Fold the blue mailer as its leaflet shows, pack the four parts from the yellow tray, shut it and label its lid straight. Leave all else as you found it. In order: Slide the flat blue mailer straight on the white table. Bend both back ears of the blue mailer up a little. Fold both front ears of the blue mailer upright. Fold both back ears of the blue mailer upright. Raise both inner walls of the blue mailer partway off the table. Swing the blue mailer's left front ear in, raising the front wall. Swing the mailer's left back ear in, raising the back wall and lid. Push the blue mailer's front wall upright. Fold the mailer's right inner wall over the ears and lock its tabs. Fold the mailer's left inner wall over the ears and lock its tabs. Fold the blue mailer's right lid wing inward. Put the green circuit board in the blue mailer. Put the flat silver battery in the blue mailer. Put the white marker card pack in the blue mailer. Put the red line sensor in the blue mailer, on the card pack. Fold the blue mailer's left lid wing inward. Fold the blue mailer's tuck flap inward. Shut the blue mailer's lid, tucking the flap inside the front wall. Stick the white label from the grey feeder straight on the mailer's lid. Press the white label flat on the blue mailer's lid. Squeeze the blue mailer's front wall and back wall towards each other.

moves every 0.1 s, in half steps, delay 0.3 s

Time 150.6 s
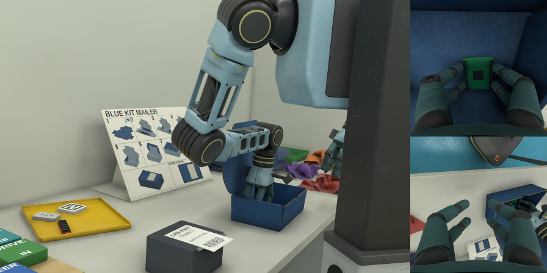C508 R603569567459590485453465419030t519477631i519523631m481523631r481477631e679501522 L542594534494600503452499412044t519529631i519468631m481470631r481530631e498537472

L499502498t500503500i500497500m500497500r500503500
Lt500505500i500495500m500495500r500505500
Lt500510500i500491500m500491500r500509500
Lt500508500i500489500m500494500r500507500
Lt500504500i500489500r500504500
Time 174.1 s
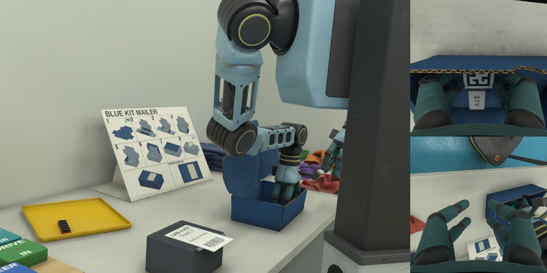C508 R603569567459590485453465419030t519477631i519523631m481523631r481477631e679501522 L565595545500600500452500412050t519533631i519466631m481467631r481533631e517533485

L494500498
hold
hold
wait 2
Lt500494499i500511498m500510499r500491499
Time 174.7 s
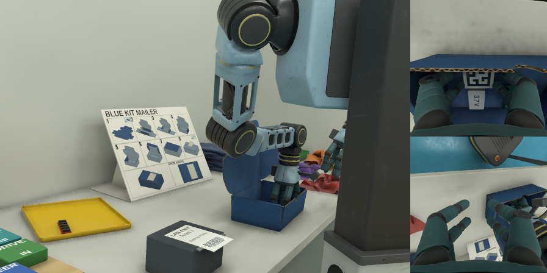C508 R603569567459590485453465419030t519477631i519523631m481523631r481477631e679501522 L565595545500600500452500412050t519533631i519466631m481467631r481533631e517533485

Lt500501500i500501500m500501500r500501500
Lt500502500i500498500m500498500r500502500
L499500498t500504500i500496500m500496500r500504500
Lt500507500i500492500m500492500r500507500
Li500492500m500492500r500507500
Li500495500m500492500r500506500
Li500499500r500502500
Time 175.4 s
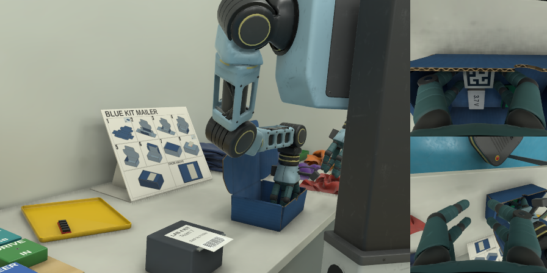C508 R603569567459590485453465419030t519477631i519523631m481523631r481477631e679501522 L565595545500600500452500412057t519537631i519463631m481464631r481537631e517533485

L499474498m500496500
L499430498m500501500r500499500
L496390493
L490372484499502502500m500503500
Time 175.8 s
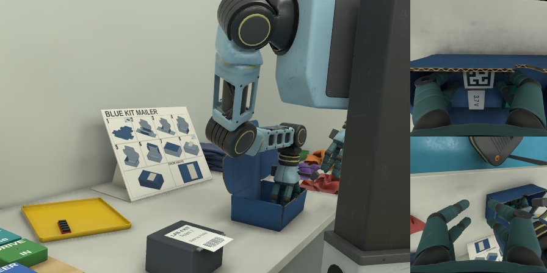C508 R603569567459590485453465419030t519477631i519523631m481523631r481477631e679501522 L565595545500600500452500412068t519542631i519458631m481456631r481543631e517533485

L474390461499504502500
L451430429499508502500
L432468400498512501500
L422490386498514501500
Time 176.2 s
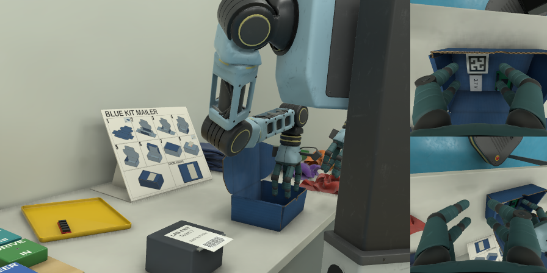C508 R603569567459590485453465419030t519477631i519523631m481523631r481477631e679501522 L564578544500600501452501412068t519542631i519458631m481457631r481542631e514533486

L419498381498514501500
L419502381498514501500
L419502381498514501500
L420502379498514501500
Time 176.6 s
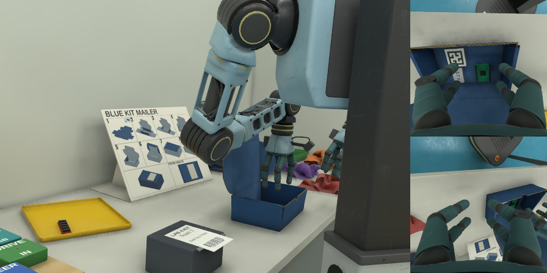C508 R603569566459590485453465419030t519477631i519523631m481523631r481477631e679501522 L553571528500600501446501416068t519542631i519458631m481458631r481542631e503536477

L417502383498514501500
L411502387496516501500
L398502415496516501500
L383502452498516501500
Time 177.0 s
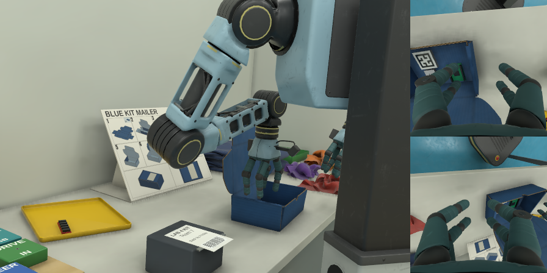C508 R603569567459590485453465419030t519477631i519523631m481523631r481477631e679501522 L539572508500600501439501421068t519542631i519458631m481458631r481542631e487535459

L369504490498514501500
L362504512500514500500
L361504516500514500500
L361504510500514500500
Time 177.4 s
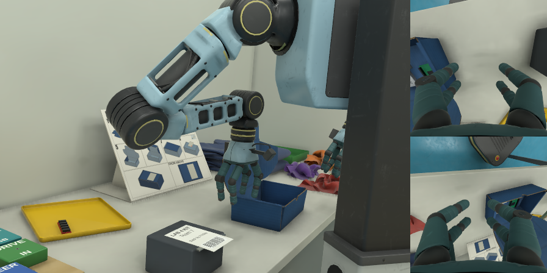C508 R603569566459590485453465419030t519477631i519523631m481523631r481477631e679501522 L522572495500600501432500426068t519542631i519458631m481458631r481542631e469523443

L360504499499514502500
L361504491499514502500
L360504485500514500500
L361504483500514500500
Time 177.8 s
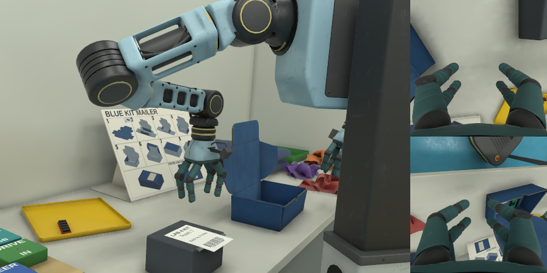C508 R603569567459590485453465419030t519477631i519523631m481523631r481477631e679501522 L498573498500600500426500432068t519542631i519458631m481458631r481542631e456504437

L362504481500512500500
L361504483501512502500
L362504481501514502500
L362504481501514502500
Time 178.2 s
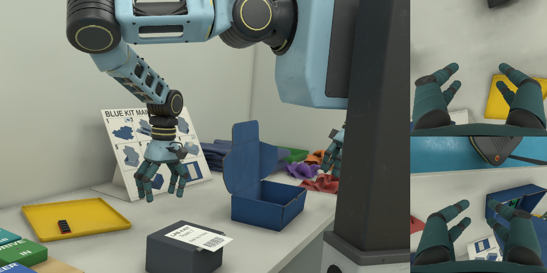C508 R603569566459590485453465419030t519477631i519523631m481523631r481477631e679501522 L474574496500600500421500439068t519542631i519458631m481458631r481542631e450480436

L362504481500514500500
L362506481500514500500
L362506481499514502500
L362506479499514502500
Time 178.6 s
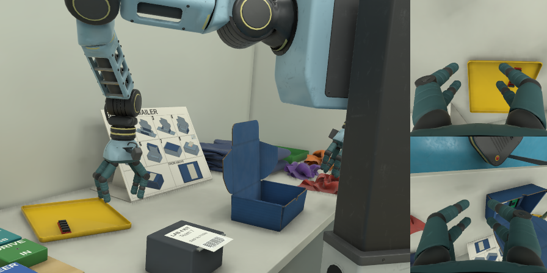C508 R603569566459590485453466419030t519477631i519523631m481523631r481477631e679501522 L451575493500600500416500445068t519542631i519458631m481458631r481542631e450468437

L388504483499512502500
L433502488
hold
hold
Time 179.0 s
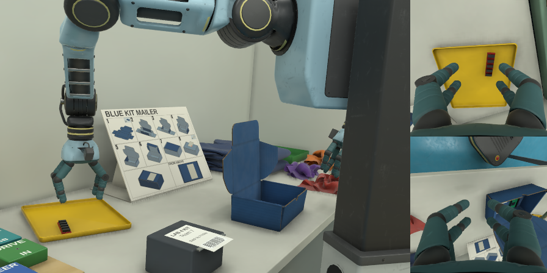C508 R603569566459590485453466419030t519477631i519523631m481523631r481477631e679501522 L426576490501600500412501452068t519542631i519458631m481458631r481542631e450471437

hold
hold
hold
L505500497
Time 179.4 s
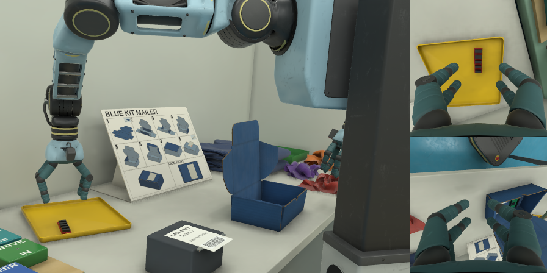C508 R603569566459590485453466419030t519477631i519523631m481523631r481477631e679501522 L420576489500600500411500454068t519542631i519458631m481458631r481542631e450474436

hold
hold
L504498499
hold
hold
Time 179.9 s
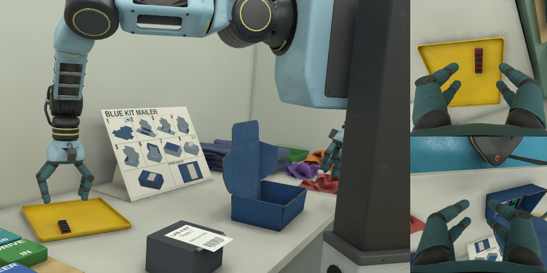C508 R603569566459590485453466419030t519477631i519523631m481523631r481477631e679501522 L421577489500600500411500454068t519542631i519458631m481458631r481542631e450474436

hold
L501510498t500488500i500512500m500512500r500488500
L501522498
L501534498t500488500i500512500m500512500r500488500
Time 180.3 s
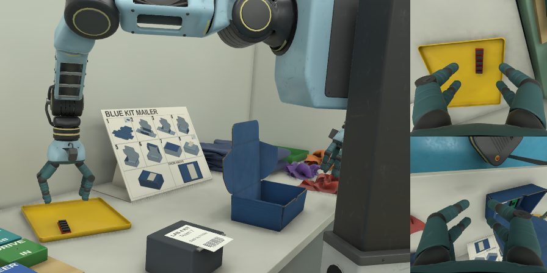C508 R603569566459590485453466419030t519477631i519523631m481523631r481477631e679501522 L421577489500600500411500454068t519542631i519458631m481458631r481542631e450474436

L501536496t500498500i500503500m500503500r500497500
L503536497t500494499i500509498m500509498r500491498
L503536497t500499500i500503500m500503500r500497500
L502536499t500495500i500508499m500508499r500492499
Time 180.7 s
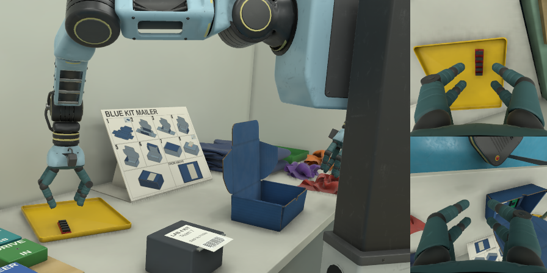C508 R603569566459590485453466419030t519477631i519523631m481523631r481477631e679501522 L421581489500600500411500454043t519529631i519470631m481470631r481530631e450478436

L501536498t500499500i500502500m500502500r500498500
L500534500t500495499i500508498m500507498r500492498
L502534499t500501501i500498501m500498501r500502501
L502530499t500501501m500497501
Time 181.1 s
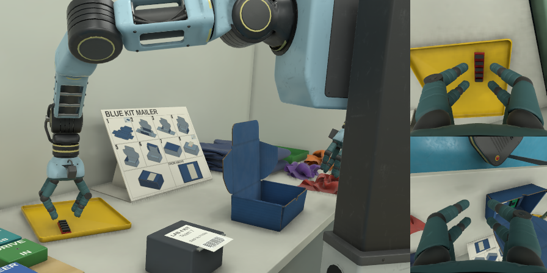C508 R603569566459590485453466419030t519477631i519523631m481523631r481477631e679501522 L421587489500600500411500454034t519526631i519476631m481476631r481524631e451485436

L502526499
hold
Lr500501500
Lm500499500
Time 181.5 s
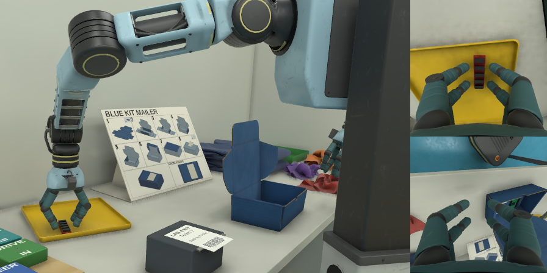C508 R603569566459590485453466419030t519477631i519523631m481523631r481477631e679501522 L421593489500600500411500454034t519526631i519476631m481476631r481524631e452491436

Lr500501500
hold
Lt500493500i500506500m500506500r500494500
Lt500487500i500513500m500512500r500488500
Lt500487500m500512500r500487500
L502490499t500494500i500506500m500510500r500492500
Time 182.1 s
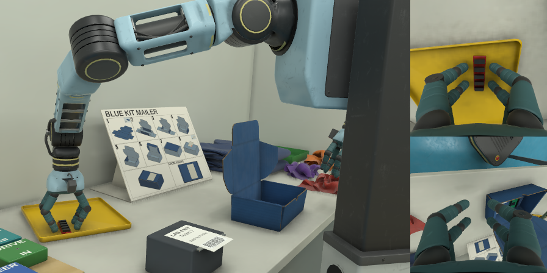C508 R603569566459590485453466419030t519477631i519523631m481523631r481477631e679501522 L421594489500600500411500454034t519525631i519475631m481474631r481526631e452493436

L502476499t500499500i500501500m500505500r500497500
L513444500t500494497i500509496m500507497r500492497
L530418503500498500500t500489495i500517493m500513494r500485493
L567422506500494500500t500486494i500522490m500519491r500479490
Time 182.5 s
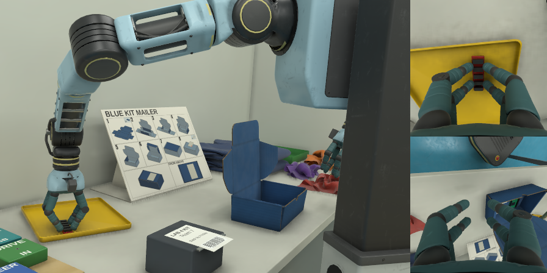C508 R603569566459590485453466419030t519477631i519523631m481523631r481477631e679501522 L421594489500600500411500454015t519515632i519483632m481484632r481516632e452493436

L601444510500490500500m500519491
L626468513501488498500
L633478515501486498500
L633482515501486498500
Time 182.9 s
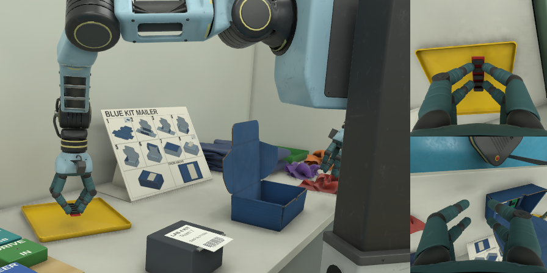C508 R603569566459590485453466419030t519477631i519523631m481523631r481477631e679501522 L428582490499600500412499453012t519513631i519485631m481485631r481514631e450479436

L633482515501486498500
L635484516501486498500
L635482516501486498500
L633484515501486498500
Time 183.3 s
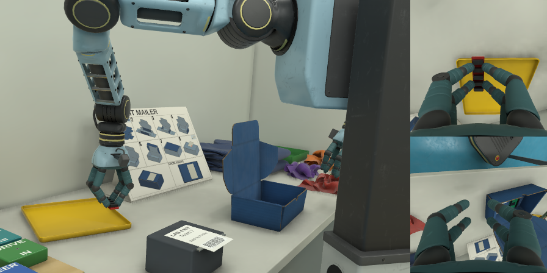C508 R603569566459590485453466419030t519477631i519523631m481523631r481477631e679501522 L449579493499600500416499446011t519513631i519485631m481486631r481514631e450471437

L631482515501488498500t499492497i500515494m500513494r500487494
L631484515501488498500
L631484515501488498500t499491497i500516494m500515494r500486494
L632484513500486500500t500491497i500515494m500514494r500487495
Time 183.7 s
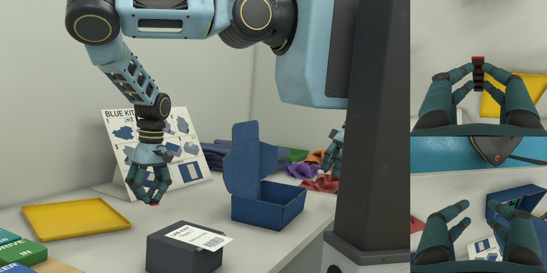C508 R603569566459590485453466419030t519477631i519523631m481523631r481477631e679501522 L472576496499600500421499439011t519513631i519485631m481486631r481514631e450477436

L634486507500486500500
L635488497500486500500
L633492488501488498500
L632494484502488499500
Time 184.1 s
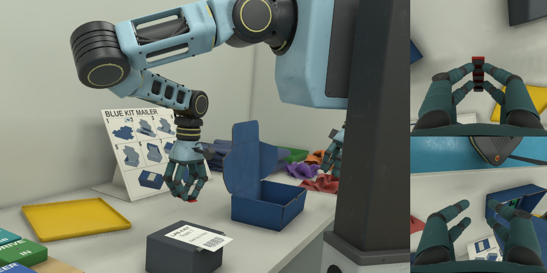C508 R603569566459590485453466419030t519477631i519523631m481523631r481477631e679501522 L495573498499600500426499433012t519513631i519485631m481485631r481514631e453496436

L630494492501486498500
L621496520500486500500
L606496555500486500500
L593498585500486500500
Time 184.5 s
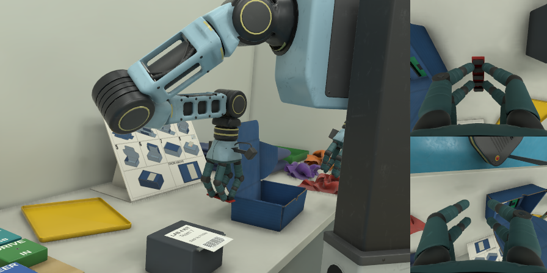C508 R603569566459590485453466419030t519477631i519523631m481523631r481477631e679501522 L517572496500600500431500427012t519513631i519485631m481485631r481514631e463516440

L582498600501486498500
L577498605501486498500t500490496i500517493m500515494r500484494
L574496606502488499500t500489495i500518492m500517492r500483492
L574496606502488499500t500487494i500520490m500519491r500481491
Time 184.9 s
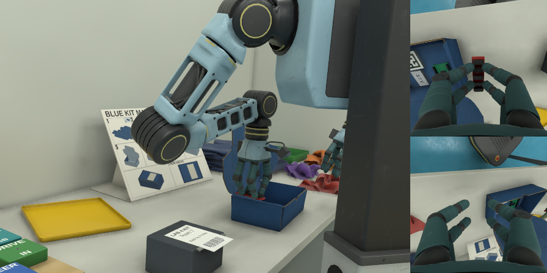C508 R603569567459590485453466419030t519477631i519523631m481523631r481477631e679501522 L535572506499600500438499422012t519513631i519485631m481485631r481514631e480532452

L574496608502488499500t499488495i500520491
L574498608502486499500
L570504605502486499500
L560530591502488499500
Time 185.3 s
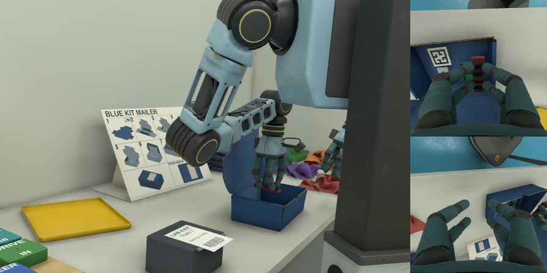C508 R603569567459590486453466419030t519477631i519523631m481523631r481477631e679501522 L549571525499600499444499417011t519513631i519485631m481486631r481514631e496536470

L547562571502492499500
L527594542
L509610517
L497592503505498497500
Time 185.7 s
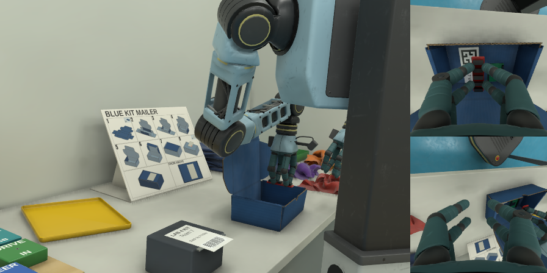C508 R603569567459590485453465419030t519477631i519523631m481523631r481477631e679501522 L561574542499600498451498413011t519513631i519485631m481485631r481514631e510533485

L494560498
L495528496
hold
Lt500492497i500514494m500514494r500487495
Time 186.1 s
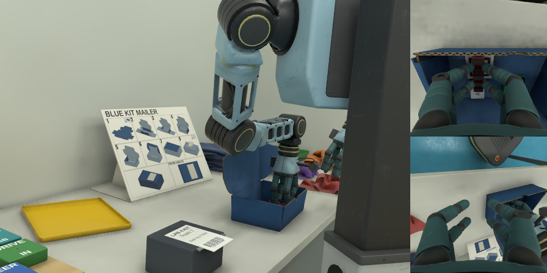C508 R603569567459590485453466419030t519477631i519523631m481523631r481477631e679501522 L564590546499600499452499412011t519513631i519485631m481485631r481514631e516532487

hold
hold
hold
hold
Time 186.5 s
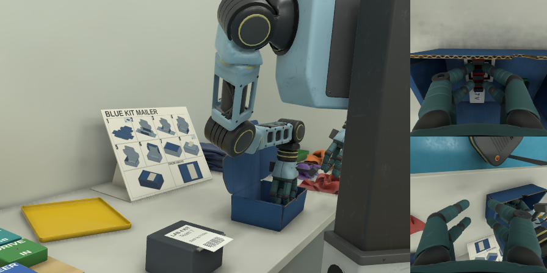C508 R603569567459590485453465419030t519477631i519523631m481523631r481477631e679501522 L563592546500600500452500412012t519513631i519485631m481485631r481514631e516533486

L494500498
hold
hold
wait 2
L499502498t500495498i500508497m500508497r500493497
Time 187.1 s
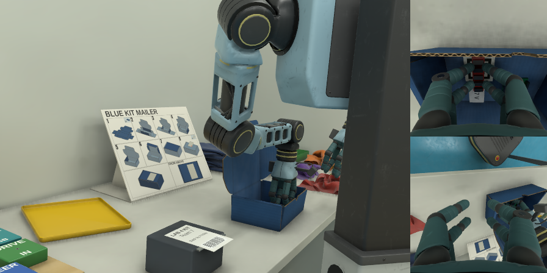C508 R603569567459590485453465419030t519477631i519523631m481523631r481477631e679501522 L563592546500600500452500412012t519513631i519485631m481485631r481514631e516533485

Lt500499500i500501500m500501500r500499500
Lt500502500i500498500m500498500r500502500
Lt500504500i500496500m500496500r500504500
Lt500509500i500492500m500491500r500508500
Lt500509500i500492500m500490500r500509500
Li500493500m500489501r500505500
Li500495500m500491501
L499480498t499502500i500496500m500499500
